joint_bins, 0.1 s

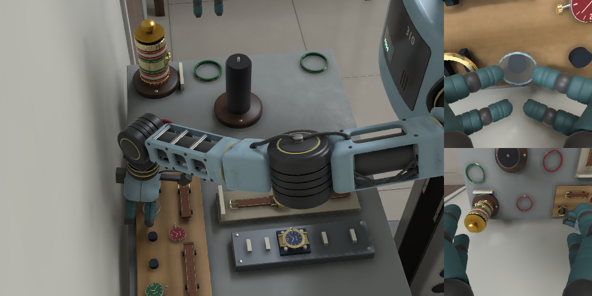R joints -55 142 84 91 -62 105 145, 451 -161 363, 0 0 -100, 0 100 0, 112, tips 19 -66 131, 19 66 131, -19 66 131, -19 -66 131. L joints 87 10 -112 52 -83 65 126, 611 83 22, 12 -1 -99, 12 99 0, 23, tips 19 19 108, 19 -20 109, -19 -13 106, -19 13 106. Torso joints 712. Base. Camera 508 799 1057, -5 -64 -77, -99 10 -2

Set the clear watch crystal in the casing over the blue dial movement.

128 128 128 128 128 128 128 255 128 128 128 128 128 128 128 128 128 128 128 128 138 144 126 159 124 129 141 18 128 128 128 128 128 128 128 128 128 128 128 128 128 128 128 128
